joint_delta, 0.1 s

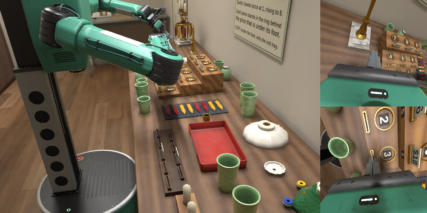R joints 71 29 -90 118 70 -80 0, 436 -22 824, 0 17 -99, 100 -1 0, 1. L joints 84 83 -95 125 -121 41 -123, 562 356 945, 66 -26 -70, -8 -96 27, 0. Torso joints 597. Base. Camera 304 -1229 1313, 9 89 -46, 99 -14 -6

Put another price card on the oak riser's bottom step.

R495501496501490506496499 L500500500500500500500501 B500500500
